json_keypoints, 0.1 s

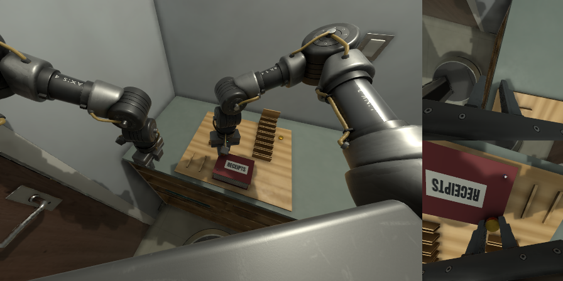R 459 -128 96, 0 0 -100, 5 100 0, 23. L 450 160 111, 7 12 -99, 87 -50 0, 26. Base. Camera 124 -14 611, 62 -11 -78, -18 -98 0
{"right": {"points": [459.3, -128.6, 215.6, 457.9, -150.0, 95.6, 459.8, -106.6, 95.7]}, "left": {"points": [441.6, 145.7, 229.5, 470.2, 148.5, 110.7, 430.3, 171.3, 110.5]}, "base": [0.0, 0.0, 0.000]}

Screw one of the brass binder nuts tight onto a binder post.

{"right": {"points": [460.3, -128.9, 214.7, 457.6, -138.3, 94.6, 462.3, -118.7, 94.7]}, "left": {"points": [441.9, 145.5, 229.3, 470.5, 148.2, 110.6, 430.6, 171.1, 110.4]}}
